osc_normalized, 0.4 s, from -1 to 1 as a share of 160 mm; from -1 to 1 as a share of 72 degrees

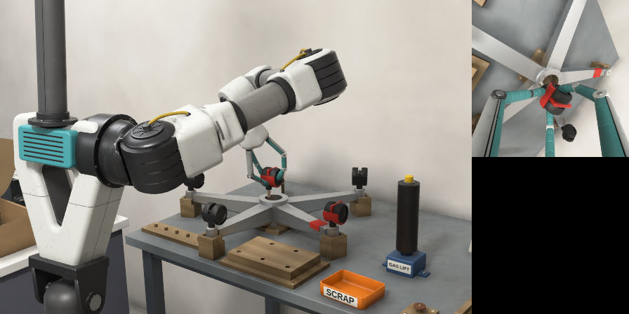R 704 -61 148, 48 -2 -88, 88 -1 48, 32, tips 0 -17 197, 23 12 199, -22 12 199. Base. Camera -839 -948 727, 81 52 -28, 53 -85 -4

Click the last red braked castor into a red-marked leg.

[0.410, 0.417, 0.032, 0.005, -0.006, 0.035, 0.80, 0.000, -0.007, 0.004, -0.001, 0.008, 0.000, 0.000, 0.009, 0.006, 0.000, 0.000, 0.000]
